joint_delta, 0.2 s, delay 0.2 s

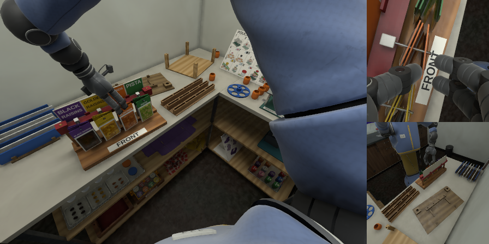R joints 127 0 -120 105 -69 26 -28, 678 84 206, 10 -25 -96, -82 -56 6, 14, tips 0 -19 176, 15 17 178, -15 17 178. Torso joints 639. Base. Camera 132 -27 634, 64 -21 -73, -32 -95 0

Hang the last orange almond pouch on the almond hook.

R510498493500509509500499t500500500i500499500 B500500500
